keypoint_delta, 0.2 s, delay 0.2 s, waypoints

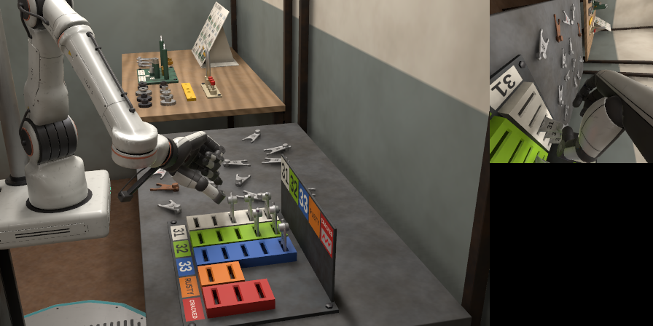R -63 568 1214, 75 65 12, -13 -3 99, 30, tips 24 31 155, 23 102 157, 8 62 104, -14 58 89, -30 56 83. Base. Camera 665, -1 38 92, 100 2 0

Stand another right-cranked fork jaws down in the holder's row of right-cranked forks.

R518481543460535479475529488t500500500i500500500m500500501r500500503l501500501 B500500500
